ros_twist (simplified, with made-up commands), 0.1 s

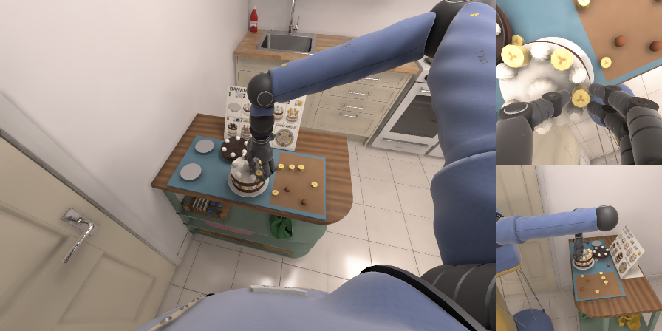R 608 -124 989, 0 0 -100, -78 -63 0, 25, tips 0 -24 177, 15 23 178, -15 23 179. Base. Head -8 51. Camera 133 -16 1636, 62 -8 -78, -14 -99 0

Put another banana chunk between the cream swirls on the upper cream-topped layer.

twist: {linear: {x: 0.001, y: 0.000, z: 0.056}, angular: {x: 0.00, y: 0.00, z: 0.00}}
gripper: {position: 0.026}
thumb: {thumb_x: 0.000, thumb_y: 0.000, thumb_z: 0.000}
index: {index_x: 0.000, index_y: 0.000, index_z: 0.000}
middle: {middle_x: 0.000, middle_y: 0.000, middle_z: 0.000}
cmd_vel: {linear: {x: 0.000, y: 0.000}, angular: {z: 0.00}}
head: {pan: 0.00, tilt: 0.00}
